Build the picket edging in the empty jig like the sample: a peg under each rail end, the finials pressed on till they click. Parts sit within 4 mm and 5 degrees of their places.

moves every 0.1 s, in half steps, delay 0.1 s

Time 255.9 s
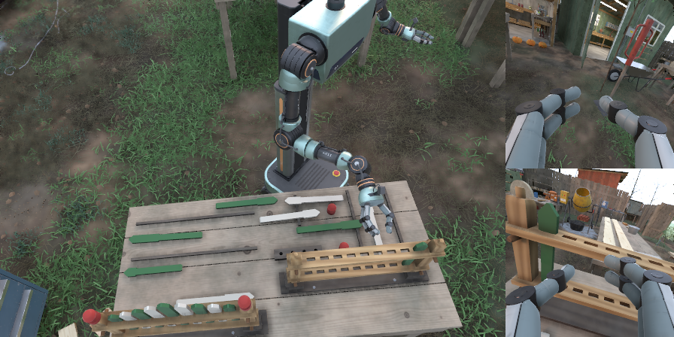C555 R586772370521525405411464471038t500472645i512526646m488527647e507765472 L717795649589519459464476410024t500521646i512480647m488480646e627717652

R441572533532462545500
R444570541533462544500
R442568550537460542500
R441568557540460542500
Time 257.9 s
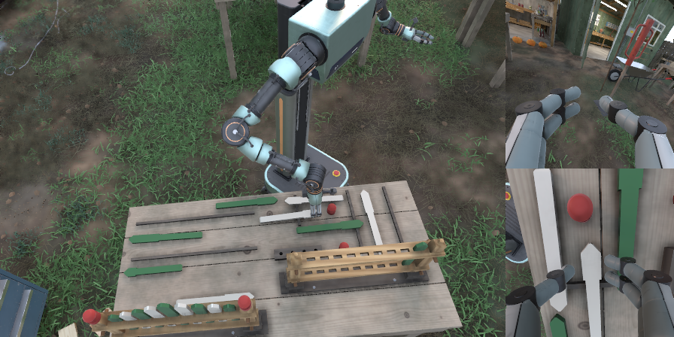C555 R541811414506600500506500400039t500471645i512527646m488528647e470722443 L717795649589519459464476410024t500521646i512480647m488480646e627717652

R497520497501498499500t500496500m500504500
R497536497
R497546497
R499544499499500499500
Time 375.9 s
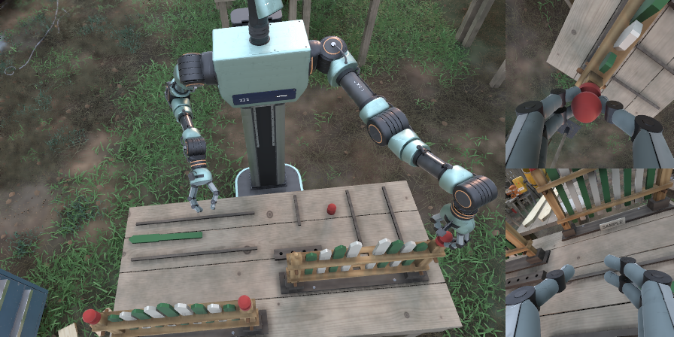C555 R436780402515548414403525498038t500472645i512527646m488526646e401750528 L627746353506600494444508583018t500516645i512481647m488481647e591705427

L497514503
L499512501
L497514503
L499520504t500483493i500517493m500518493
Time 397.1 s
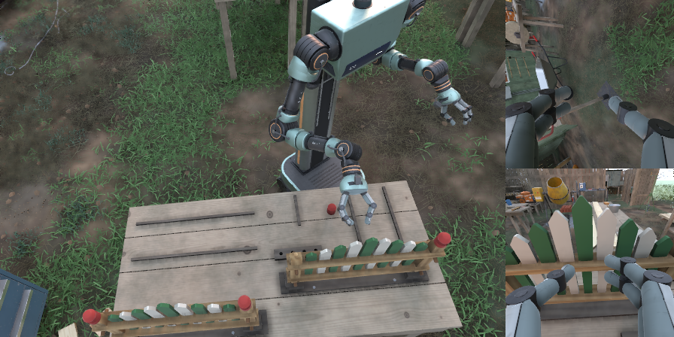C555 R568759374504542409400496494037t500472645i512527646m488526646e513762479 L697777491547564438464577552048t500533645i512468646m488468646e634765594

R493598567560484520500
R494594573560480520500
R491588575560478520500
R488582581560476520500
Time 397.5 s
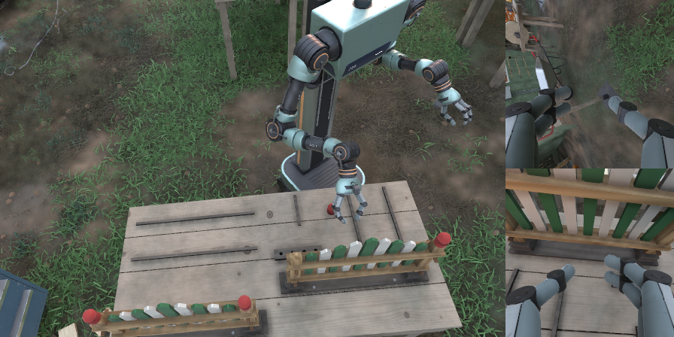C555 R567780389505577436403488478037t500472645i512527646m488526646e510761478 L697777491546564438464577552048t500533645i512468646m488468646e634765594

R484578586560474520500
R482574586560472517500
R480566582556474513500
R481558569549478509500
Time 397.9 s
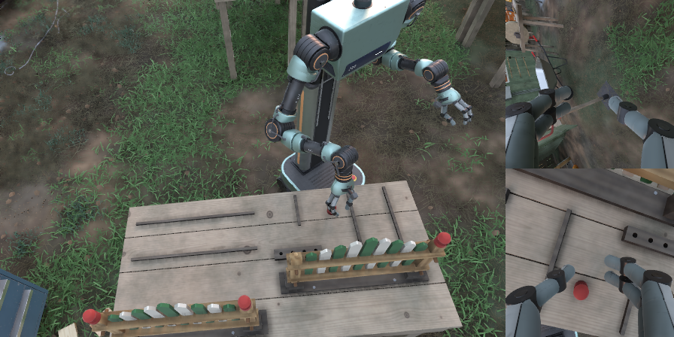C555 R564797407502597475411490455037t500472645i512527646m488526646e509760478 L697777491546564438464577552048t500533645i512468646m488468646e634765594

R484550553536484505500
R489542536526490502500
R494530519514496502500
R498518509
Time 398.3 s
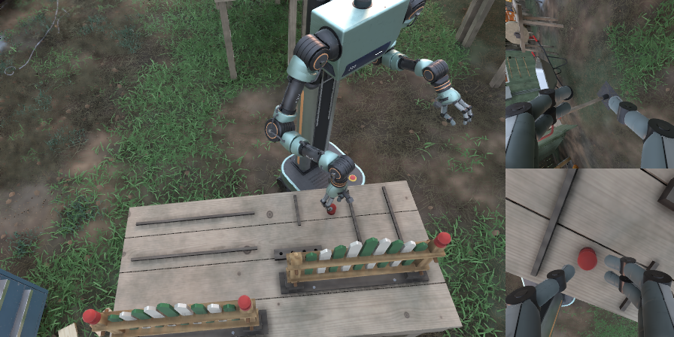C555 R561808417500600498417499444037t500472645i512527646m488526646e510761478 L697777491546564438464577552048t500533645i512468646m488468646e634765594

hold
R500500503500500500500
hold
hold
hold
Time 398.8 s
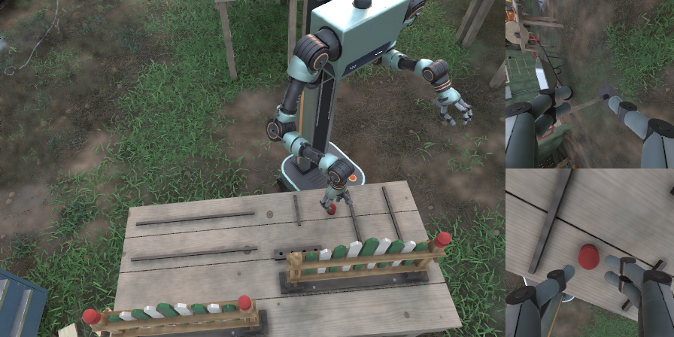C555 R561810418500600500417500444037t500472645i512527646m488526646e511761479 L697777491547564438464577552048t500533645i512468646m488468646e634765594

R500508503t500495500i500505500m500505500
R500520503t500494500i500506500m500507500
R500536503499498499500
R500546503i500503500
R500544503
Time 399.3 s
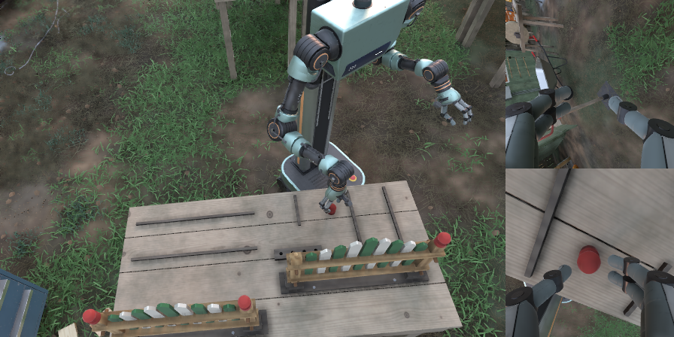C555 R561815418500600500417500444048t500467645i512532646m488532646e513763481 L697777491546564438464577552048t500533645i512468646m488468646e634765594

R499530501500500500500
R500518503
R501510501
R500504500
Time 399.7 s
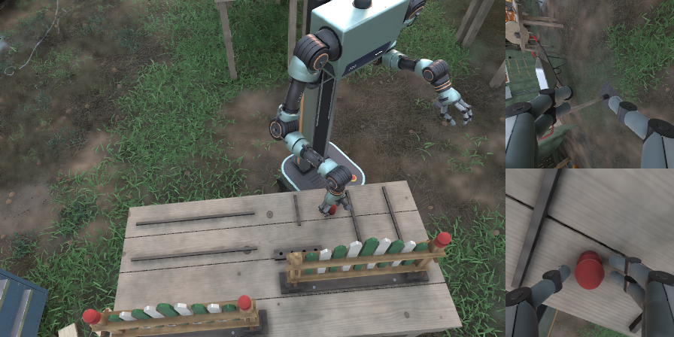C555 R561822418500600500417500444049t500466645i512533646m488533646e515763483 L697777491546564438464577552048t500533645i512468646m488468646e634765594

hold
hold
hold
Rt500508500i500492500m500492500
Rt500512500i500488500m500489500
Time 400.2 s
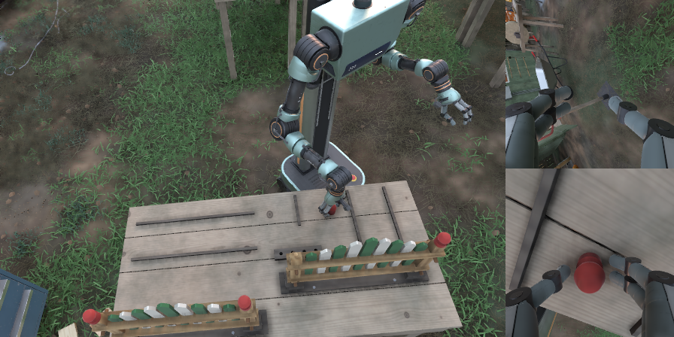C555 R561822418500600500417500444047t500468645i512531646m488532646e515763483 L697777491546564438464577552048t500533645i512468646m488468646e634765594

Rt500512500i500488500m500489500
Rt500512500i500488500m500489500
Rt500505500i500495500m500490500
Rt500505498i500496498m500498499
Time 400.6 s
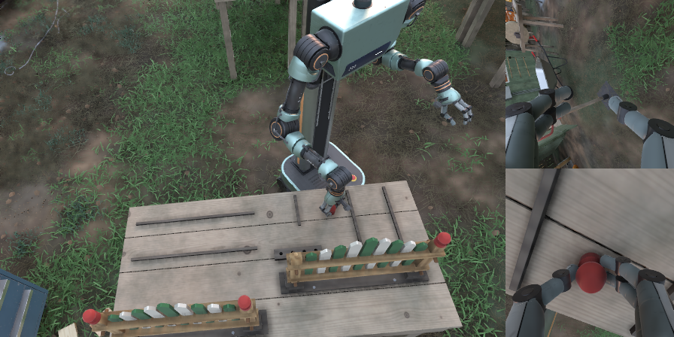C555 R561822418500600500417500444025t500479646i512520647m488521647e515763482 L697777491546564438464577552048t500533645i512468646m488468646e634765594

R500496503i500497498
R500490503t500508498i500494499m500496499
R499480501m500495499
R499468501t500506498i500493498m500495499
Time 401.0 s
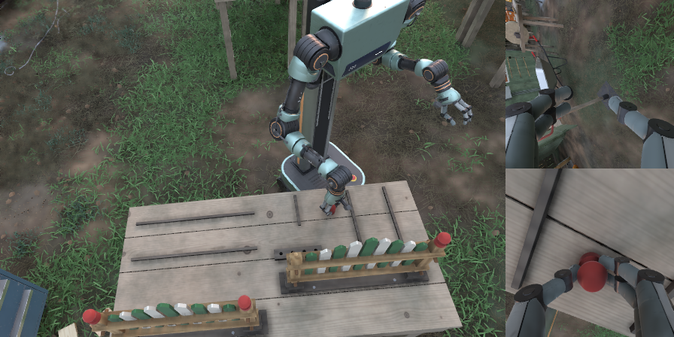C555 R561820418500600500417500444020t500482645i512519647m488520646e514763482 L697777491546564438464577552048t500533645i512468646m488468646e634765594

R494456497500498500500t500507498m500494499
R488440489499494501500t500508497i500492497m500493498
R475424472496484504500t500509497i500491497
R461412454495472509500t500510497m500492498
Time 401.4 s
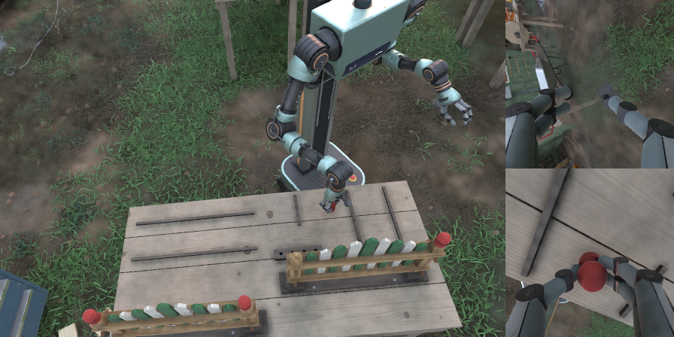C555 R559808415499600498421498439020t500482645i512519647m488519646e509760477 L697777491546564438464577552048t500533645i512468646m488468646e634765594

R453408439492462512500
R452406427492458512500t500511496i500489497m500491497
R455408422492456512500
R455410419493458510500t500512495i500488496m500489496
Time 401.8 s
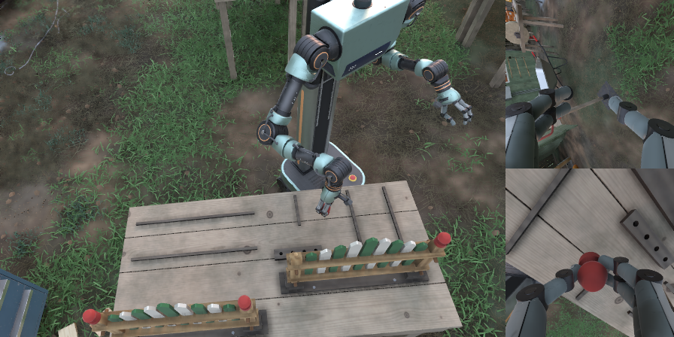C555 R550791402493599492439489421019t500483645i512519647m488520647e502751466 L697777491547564438464577552048t500533645i512468646m488468646e634765594

R458410419493460510500t500513495i500487495
R458408416493462510500t500515494i500486495m500487496
R458408416493462510500i500485494m500487495
R455410419495466509500t500516493m500486495
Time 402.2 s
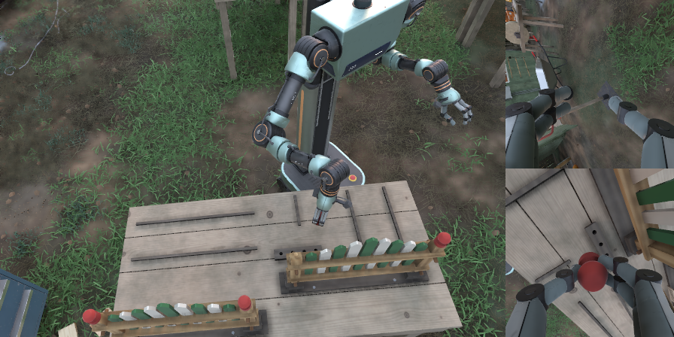C555 R539770382489598485468482407019t500483645i512519647m488519647e499737450 L697777491547564438464577552048t500533645i512468646m488468646e634765594

R451408420495468506500t500517493i500484494m500485495
R450408425496472504500
R445406423497474503500
R441410425499474501500t500518493i500483493m500484494
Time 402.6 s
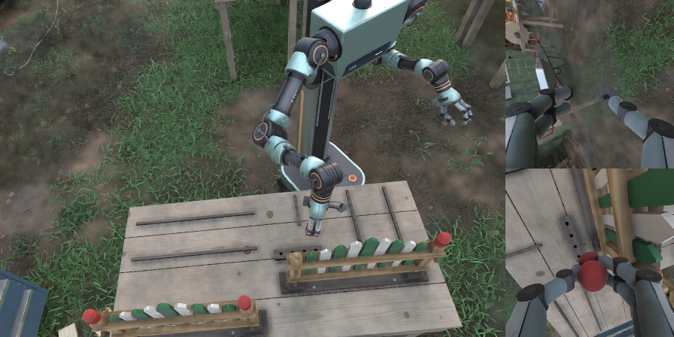C555 R528751364489597480489479403019t500483645i512519647m488519647e501726441 L696777491547564438464577552048t500533645i512468646m488468646e634765594

R437418432501478499500
R433426437504480496500t500519491i500481492m500482493
R439442445508484494500t500521490i500480491m500481492
R451464459510486492500i500479491
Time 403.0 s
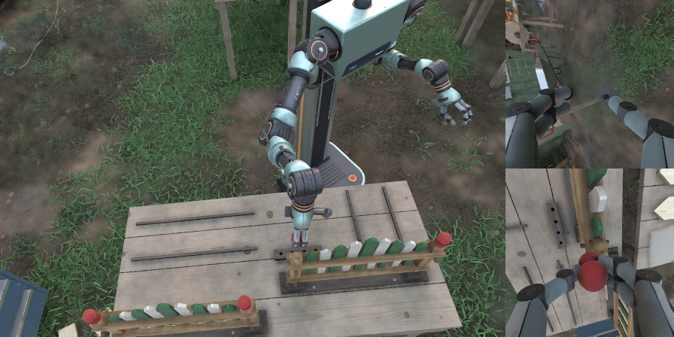C555 R515737351496598483503483401018t500484645i512519647m488519647e508715431 L696777491547564438464577552048t500533645i512468646m488468646e634765594

R472486472510490492500t500521490m500480492
R483502480507494495500
R495510487504498498500
R500512492503498500500t500519492i500480492m500482493
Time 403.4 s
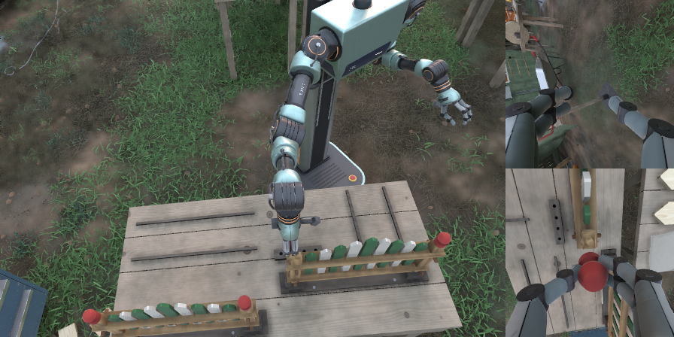C555 R511736346501599489507489401018t500484645i512519647m488519647e515707426 L697777491547564438464577552048t500533645i512468646m488468646e634765594

R501510496t500514494i500484493m500486494
hold
hold
R500496503t500515494m500485495
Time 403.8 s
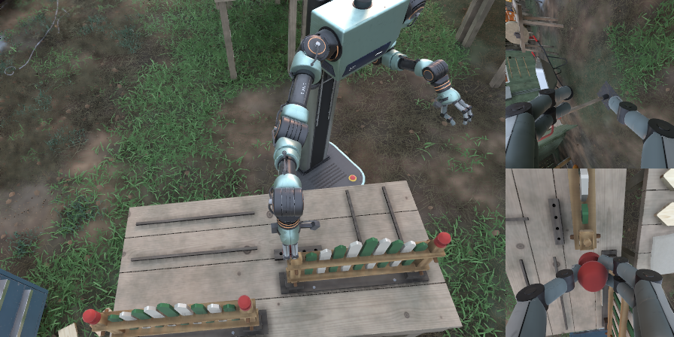C555 R511738345501599490508490401019t500483645i512518647m488519647e516706426 L696777491547564438464577552048t500533645i512468646m488468646e634765594

hold
Rt500517493i500483493m500485494
R507500504
R520506505501500501500t500516493
R530514506504500501500
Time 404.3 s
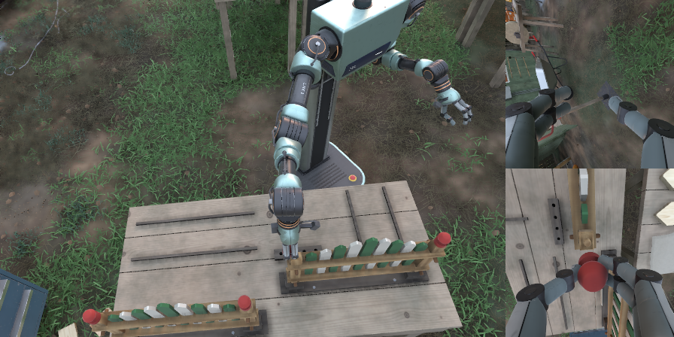C555 R512738345501599490508490401018t500483645i512518647m488519647e517706426 L696777491547564438464577552048t500533645i512468646m488468646e634765594

R531520504
R523522505503500500500
R510520504
R502516504
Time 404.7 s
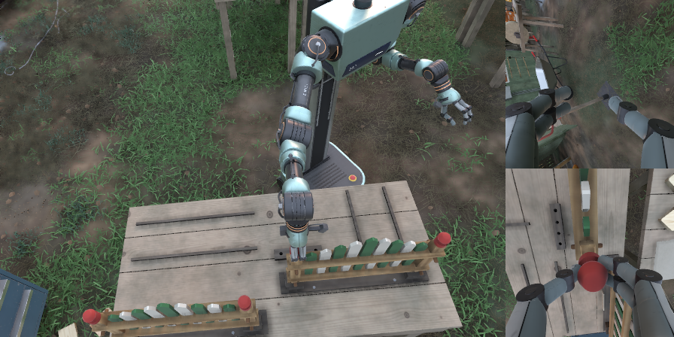C555 R517743345501600492508492401018t500483645i512518647m488519647e519708425 L697777491547564438464577552048t500533645i512468646m488468646e634765594

R500514503
R500508503
hold
hold
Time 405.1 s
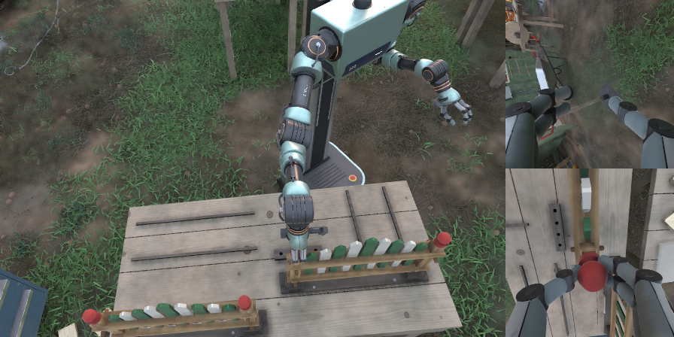C555 R517746345501600493508493401018t500483645i512518647m488519647e519710426 L696777491547564438464577552048t500533645i512468646m488468646e634765594

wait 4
R502496504
hold
R500496506
hold
hold
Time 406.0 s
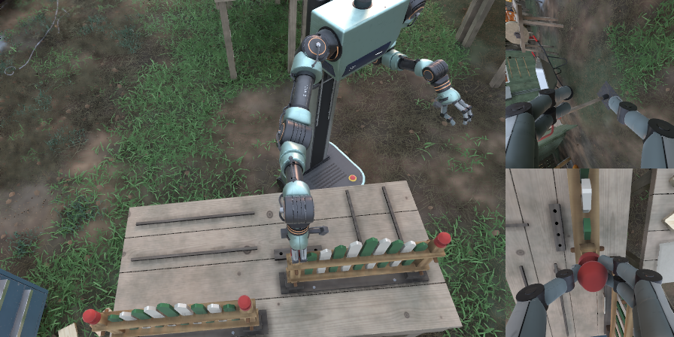C555 R517746345501600492508492401018t500483645i512518647m488519647e519710426 L697777491547564438464577552048t500533645i512468646m488468646e634765594

R500502503
R500508503500500497500
R500514503
R499516504
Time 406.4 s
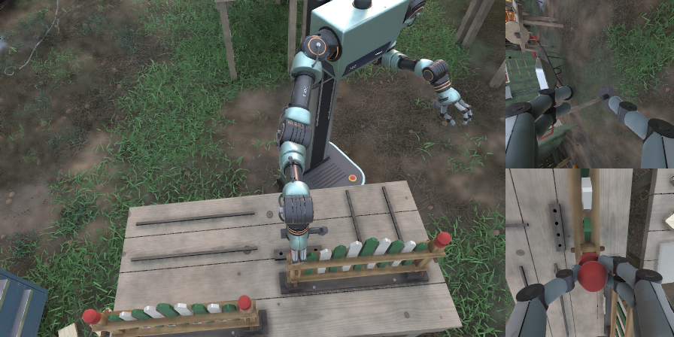C555 R517747345502600493508492401018t500483645i512518647m488519647e519710426 L697777491547564438464577552048t500533645i512468646m488468646e634765594

R499516504
R500518506t500519492
R500522503t500522490i500480492m500482493
R499526501t500524488i500478491m500479492
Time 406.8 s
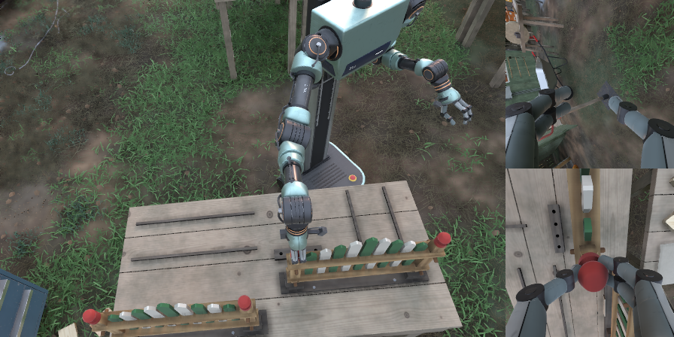C555 R517749345502600491508491401018t500484644i512519647m488520647e518711427 L697777492546564438463577552048t500533645i512468646m488468646e634765594

Rt500525487i500476490m500477491
R499520501i500475489m500476490
R499506501504500501500t500526486
R499494501
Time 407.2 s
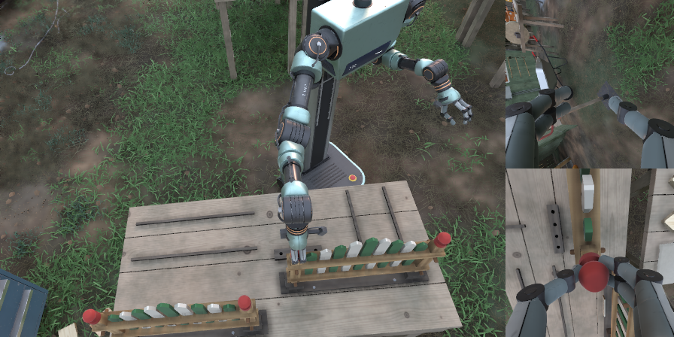C555 R517749345502600490507490401018t500485644i512519647m488520647e518712427 L697777492546563438463577552048t500533645i512468646m488468646e634765594

R499490501
Rt500524488i500476490m500477491
Rt500518492i500481493m500482494
Rt500521490i500479491m500480492
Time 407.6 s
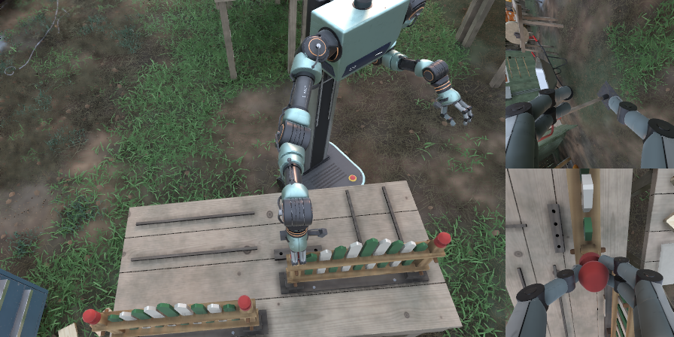C555 R517749344502600492508492401018t500485644i512519647m488520647e518711426 L696777491547564439464577552048t500533645i512468646m488468646e634765594

Rt500524488i500477490m500478491
Rt500526486i500475489m500477490
R502496504t500525487i500476490
hold
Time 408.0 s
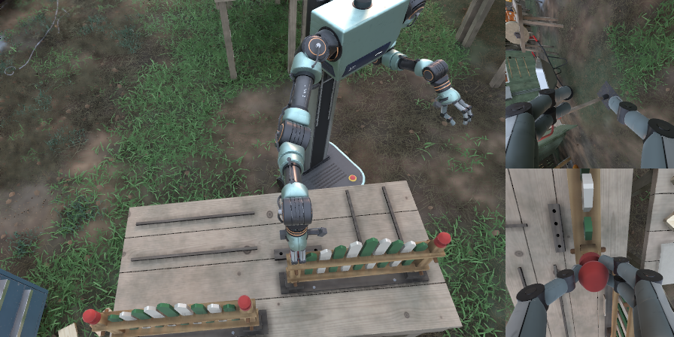C555 R517748345502600492508492401018t500485644i512519647m488520647e518711426 L696777491547564438464577552048t500533645i512468646m488468646e634765594

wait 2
Rt500523489i500478491m500479492
Rt500511496i500490497m500490497
Rt500499500i500501500m500501500
Rt500498500i500502500m500502500
